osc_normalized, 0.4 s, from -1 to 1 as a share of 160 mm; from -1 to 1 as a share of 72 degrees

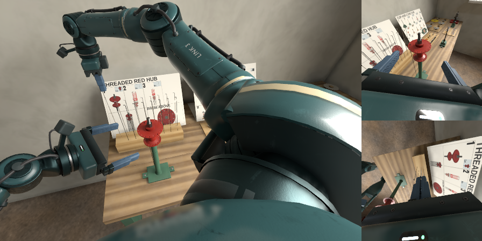R 622 -329 344, 1 0 -100, 78 -63 1, 1. L 373 -209 314, -17 -92 -34, -94 25 -21, 110. Base. Head -55 43. Camera 77 -68 659, 42 -60 -68, -82 -57 0

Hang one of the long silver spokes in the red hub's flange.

[-0.326, 0.147, 0.536, 0.000, -0.003, 0.315, 0.99, 0.000, 0.000, 0.000, 0.000, 0.000, 0.000, -1.00, 0.000, 0.000, 0.000, 0.000, 0.000]
